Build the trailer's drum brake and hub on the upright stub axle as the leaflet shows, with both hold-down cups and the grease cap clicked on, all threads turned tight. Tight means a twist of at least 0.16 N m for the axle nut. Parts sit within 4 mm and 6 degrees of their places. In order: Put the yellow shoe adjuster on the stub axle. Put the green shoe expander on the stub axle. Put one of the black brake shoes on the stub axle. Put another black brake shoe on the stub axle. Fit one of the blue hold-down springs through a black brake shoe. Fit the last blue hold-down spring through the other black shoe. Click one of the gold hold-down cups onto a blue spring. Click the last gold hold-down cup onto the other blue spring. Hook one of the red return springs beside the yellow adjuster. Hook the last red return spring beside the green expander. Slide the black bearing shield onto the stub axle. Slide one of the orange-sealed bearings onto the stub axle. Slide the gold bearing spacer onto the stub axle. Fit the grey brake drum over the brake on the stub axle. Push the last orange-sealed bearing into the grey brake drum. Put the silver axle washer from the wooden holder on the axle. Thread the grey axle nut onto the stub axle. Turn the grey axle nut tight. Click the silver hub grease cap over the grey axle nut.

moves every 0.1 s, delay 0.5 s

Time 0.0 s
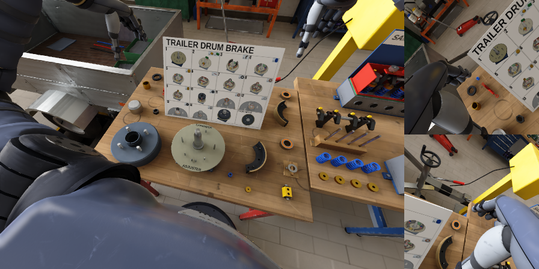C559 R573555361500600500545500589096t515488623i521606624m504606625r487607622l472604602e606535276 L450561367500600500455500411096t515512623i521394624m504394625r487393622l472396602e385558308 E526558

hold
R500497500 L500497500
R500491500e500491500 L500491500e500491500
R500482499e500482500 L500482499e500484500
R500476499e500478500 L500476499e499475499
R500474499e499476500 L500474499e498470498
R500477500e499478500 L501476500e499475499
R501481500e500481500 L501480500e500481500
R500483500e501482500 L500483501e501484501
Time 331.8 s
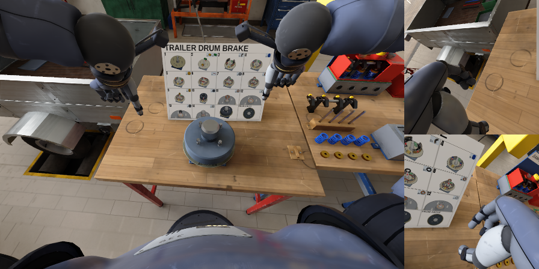C557 R553576341500600500555500584019t515524624i515571626m506544574r490540566l479539560e614512293 L453576328501600500572500431064t515493624i524414625m506414625r490460566l478461559e404496279 E493556

hold
hold
hold
hold
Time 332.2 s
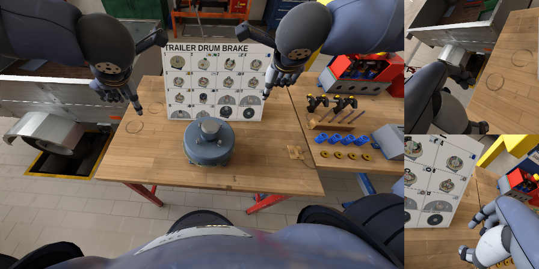C557 R553576341500600500555500584019t515524624i515571626m506544574r490540566l479539560e614512293 L453576328500600500573500431064t515493624i524414625m506414625r490460566l478461559e404496279 E493556

hold
hold
hold
hold
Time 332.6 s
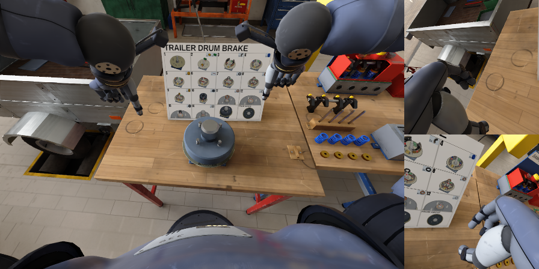C557 R552576341500600500555500584019t515524624i515571626m506544574r490540566l479539560e614512293 L453576328500600500573500431064t515493624i524414625m506414625r490460566l478461559e404496279 E493556

hold
hold
hold
hold
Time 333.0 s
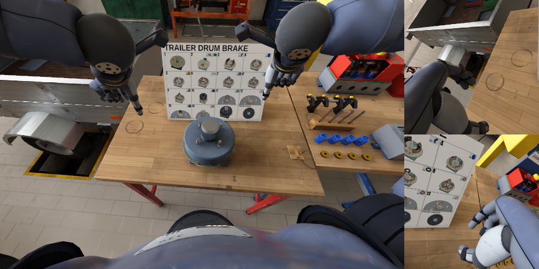C557 R553576341500600500555500584019t515524624i515571626m506544574r490540566l479539560e614512293 L453576328500600500573500431064t515493624i524414625m506414625r490460566l478461559e404496279 E493556

hold
hold
hold
hold
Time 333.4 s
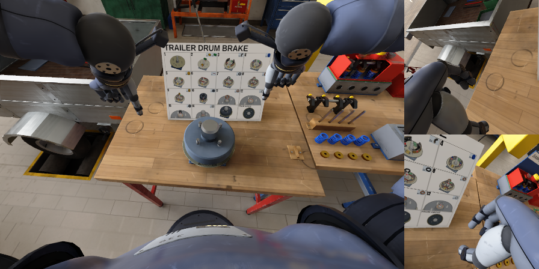C557 R553576341500600500555500584019t515524624i515571626m506544574r490540566l479539560e614512293 L453576328500600500573500431064t515493624i524414625m506414625r490460566l478461559e404496279 E493556

done
